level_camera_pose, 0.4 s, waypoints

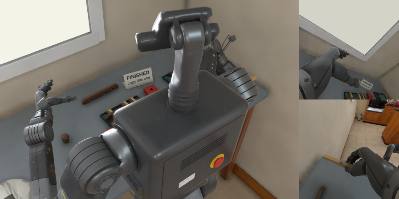R 426 947 1112, 42 87 25, 52 0 -85, 7, tips 15 37 125, 21 59 124, 4 59 124, -10 40 66, -21 39 60. L -306 780 853, 53 22 82, 81 13 -57, 96, tips 15 12 123, 21 -106 124, 4 -106 125, -13 -107 122, -28 -104 102. Base. Camera 1057, 1 69 72, 100 -2 0
R607737528542587525552500415007t500500500i500500500m500500500r500500500l500500500 L423695463553522582581513443096t500500500i500500500m500500500r500500500l500500500 B500500500

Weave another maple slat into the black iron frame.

R606736528542587525552500415000t499515495i500493498m501495497l501500499 B470470543
